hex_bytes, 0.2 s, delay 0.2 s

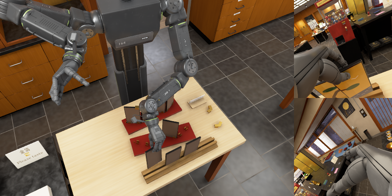R -249 543 434, 54 12 -83, -84 6 -54, 81, tips 13 -10 103, 18 89 104, 3 90 105, -11 90 102, -24 88 86. L -4 1007 451, -13 92 -37, -56 23 79, 4, tips 13 -29 104, 20 -46 105, 6 -46 105, -8 -33 50, -18 -33 45. Base. Camera 2011, -3 80 60, 100 4 0

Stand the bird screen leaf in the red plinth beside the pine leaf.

8017FB8028008008000008008008008008008008008008008008008008008008006C895F76C80F7D6720FFF8008008008008008008008008008008008007FC7F37F2800800800
